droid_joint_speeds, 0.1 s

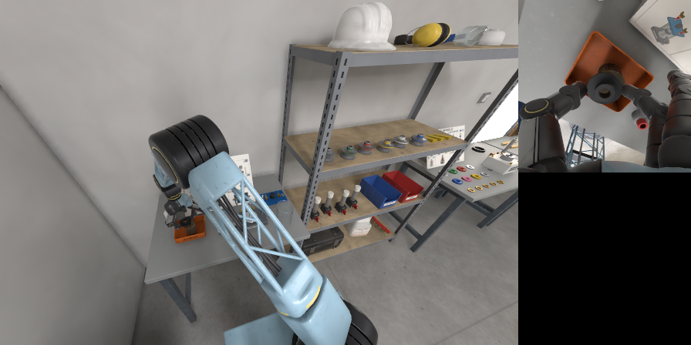R joints -37 43 -9 92 7 45 83, 692 371 895, 2 -1 -100, 54 -84 2, 53, tips 0 -39 176, 30 102 173, 0 37 178, -30 102 173. Torso joints 492. Camera 23 179 1657, 76 -22 -61, -28 -96 0

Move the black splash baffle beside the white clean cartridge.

[-0.10, 0.01, 0.16, -0.24, -0.13, 0.19, -0.31, 0.75, 0.000, 0.000, 0.000, 0.000, 0.000, 0.000, 0.000, 0.000, 0.000, 0.000, -0.026, 0.013, 0.000]
